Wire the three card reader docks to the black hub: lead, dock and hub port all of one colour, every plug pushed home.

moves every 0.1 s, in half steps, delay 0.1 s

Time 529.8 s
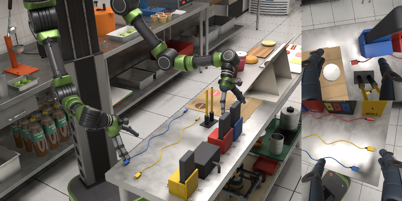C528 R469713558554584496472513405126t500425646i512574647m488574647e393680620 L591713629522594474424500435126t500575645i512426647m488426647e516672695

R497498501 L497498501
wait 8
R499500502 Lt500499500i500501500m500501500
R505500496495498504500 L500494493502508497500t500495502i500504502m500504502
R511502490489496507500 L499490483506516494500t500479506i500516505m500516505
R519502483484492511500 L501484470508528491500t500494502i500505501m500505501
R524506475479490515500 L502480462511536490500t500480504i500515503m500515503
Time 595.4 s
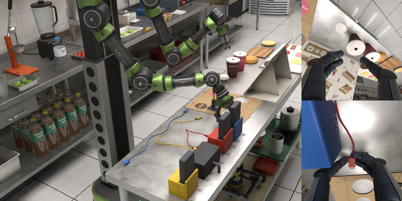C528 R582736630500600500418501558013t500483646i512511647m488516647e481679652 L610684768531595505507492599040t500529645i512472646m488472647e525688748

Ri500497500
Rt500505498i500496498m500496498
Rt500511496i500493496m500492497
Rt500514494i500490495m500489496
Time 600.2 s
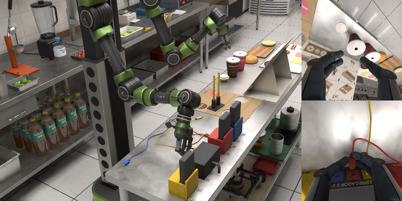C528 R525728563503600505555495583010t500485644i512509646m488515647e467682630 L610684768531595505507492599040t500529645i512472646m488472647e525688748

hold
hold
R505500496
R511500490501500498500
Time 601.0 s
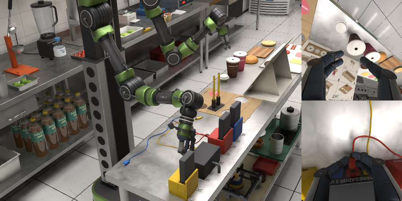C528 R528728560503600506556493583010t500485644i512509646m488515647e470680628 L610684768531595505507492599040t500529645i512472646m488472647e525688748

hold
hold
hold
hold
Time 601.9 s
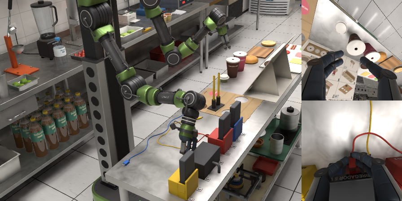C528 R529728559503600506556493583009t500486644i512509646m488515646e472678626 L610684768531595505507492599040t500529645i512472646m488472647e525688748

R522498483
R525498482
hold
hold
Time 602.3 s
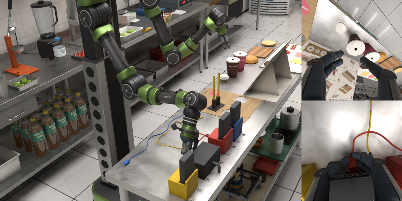C528 R531728558502600507556493583008t500486644i512509646m488515646e474676624 L610684768531595505507492599040t500529645i512472646m488472647e525688748

R517498487
hold
hold
R510500492
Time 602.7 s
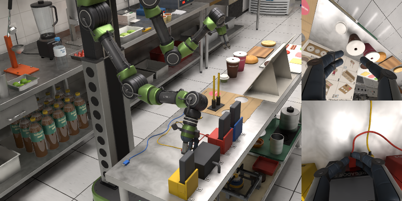C528 R531728558502600507556493583008t500486644i512509646m488515646e474676624 L610684768531595505507492599040t500529645i512472646m488472647e525688748

R504500498
R500500500
R496500502
hold
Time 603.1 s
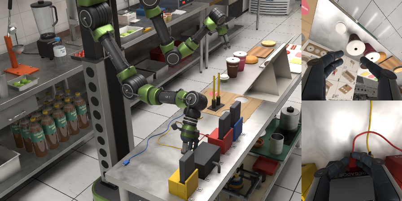C528 R531728558503600507556493583008t500486644i512508646m488515646e473677625 L610684768531595505507492599040t500529645i512472646m488472647e525688748

hold
hold
hold
hold
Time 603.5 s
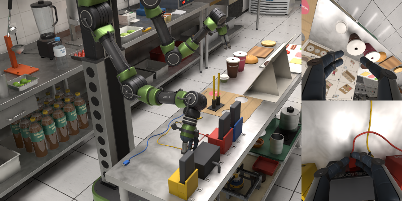C528 R531728559503600506556493583008t500486644i512508646m488515647e473678625 L610684768531595505507492599040t500529645i512472646m488472647e525688748

Rt500524487i500480490
R500500500t500517492i500487494m500485494
Rt500503499i500502499m500497498
R500498500t500493502i500511501m500505500
R498488499t500492502i500513501m500506500
R498474499t500491501i500513501m500506500
R489456503t500496500i500507500m500503500
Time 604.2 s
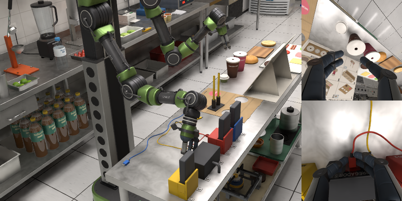C528 R531727558503600506556493583019t500481645i512516646m488518646e473678625 L610684768531595505507492599040t500529645i512472646m488472647e525688748

R480442509497500501500i500502500
R465424519489500503500t500501500i500499500
R453412528483500501500
R440418541476500493500
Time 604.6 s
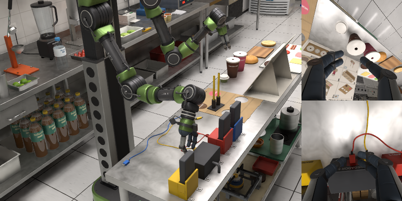C528 R529719559503600504555495583027t500477645i512522646m488521647e471679627 L610684768531595505507492599040t500529645i512472646m488472647e525688748

R434436552473500484500
R441460548469500477500
R454478538469500474500
R470490524475500476500
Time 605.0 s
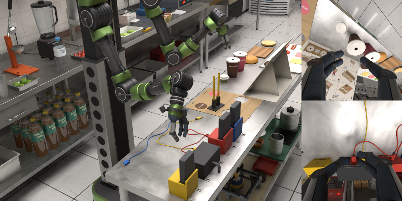C528 R520708566510599490555503583026t500478645i512521646m488521647e461686636 L610684768531595505507492599040t500529645i512472646m488472647e525688748

R482496515479500480500
R490498508487500487500
hold
hold
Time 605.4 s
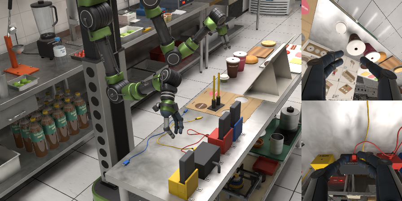C528 R516707569521595477556507582026t500478645i512521646m488521647e452690644 L610684768531595505507492599040t500529645i512472646m488472647e525688748

hold
hold
Rt500497501i500502501m500502501
Rt500485504i500515504m500515504
Rt500466504i500534504m500534504
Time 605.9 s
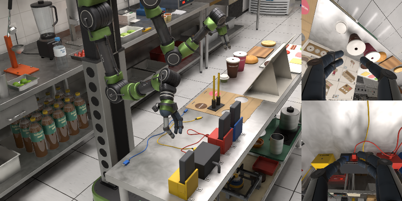C528 R516707569522595476556508582027t500477646i512522647m488522647e451690645 L610684768531595505507492599040t500529645i512472646m488472647e525688748

Rt500455500i500541501m500545500
Rt500462496i500538496m500538496
Ri500524495m500523495
hold
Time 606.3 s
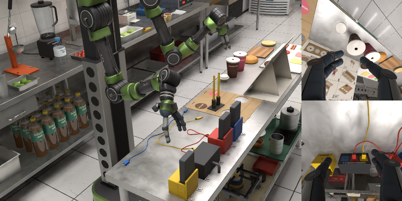C528 R516707569522595476556508582112t500434648i512562650m488564650e451690645 L610684768531595505507492599040t500529645i512472646m488472647e525688748

hold
hold
R503500511500496500500t500508500i500491500m500492500
R508502526500492500500t500512500i500488500m500488500
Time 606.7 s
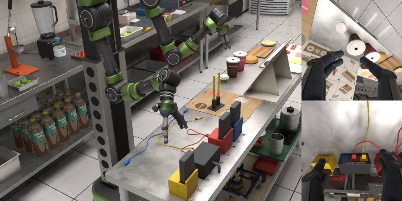C528 R516707569522595476556508582126t500426646i512573647m488574647e451690645 L610684768531595505507492599040t500529645i512472646m488472647e525688748

R515506541500488500500t500511500i500488500m500489500
R521508554500484500500t500510499i500489499m500490499
R526508566500480500500t500511500i500489500m500489500
R531510577499476502500t500511500i500488500m500489500
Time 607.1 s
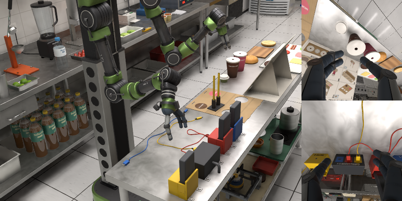C528 R519708575523595478550508586100t500440646i512557647m488558647e450690647 L610684768531595505507492599040t500529645i512472646m488472647e525688748

R533512585499474502500t500512500i500488499m500488500
R536512589499472502500t500511497i500488495m500489497
R537512590501472503500t500511492i500488489m500489492
R537512590501470503500t500513486i500487486m500487486
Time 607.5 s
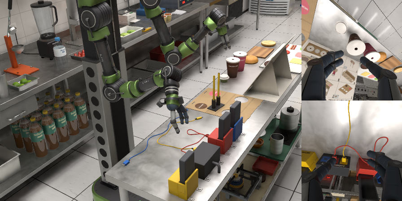C528 R525710588525595480538509592071t500455644i512542644m488544645e447691651 L610684768531595505507492599040t500529645i512472646m488472647e525688748

R537512590501470503500t500512487i500489489m500488487
R537514590502470504500t500511491i500489494m500489491
R537514590502470504500t500511496i500490498m500490497
R537516590503470507500t500509498i500489499m500490499
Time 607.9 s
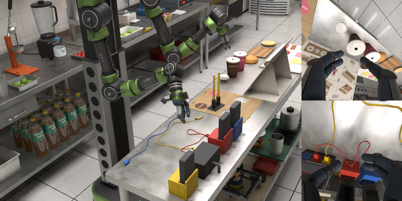C528 R531712603526595485522510597041t500470630i512527631m488529631e445692654 L610684768531595505507492599040t500529645i512472646m488472647e525688748

R537516590504470509500i500495500m500495500
R539518591506470510500t500505500i500495500m500495500
R537518590504470512500t500502500i500499500m500499500
R538520588505470515500t500504498i500496498m500496498
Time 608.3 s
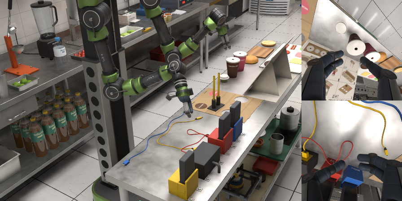C528 R538715617523597490506509599025t500478629i512519631m488521631e446692656 L610684768531595505507492599040t500529645i512472646m488472647e525688748

R538520585504470516500t500502500i500499500m500497500
R537520583506472517500t500506497i500496498m500495498
R534524579505472519500t500511494i500491496m500491496
R532526575505472519500t500502500i500498500m500498500
